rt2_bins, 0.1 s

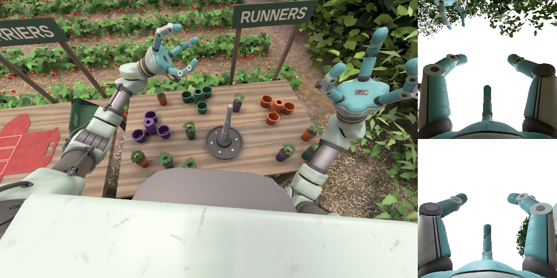R 363 -258 554, -5 48 88, -91 35 -24, 81, tips 0 -49 146, 42 24 146, -42 24 146. L 536 95 466, -1 -88 48, 94 -17 -29, 82, tips 0 49 147, 42 -25 147, -42 -24 146. Base. Camera 92 5 714, 49 4 -87, 7 -100 0

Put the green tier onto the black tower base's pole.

0 138 124 130 133 147 138 109 128 128 128 128 128 128 128 128 128 144 124 123 124 147 139 108 128 128 128 128 128 128 128 128 128 128 128 128
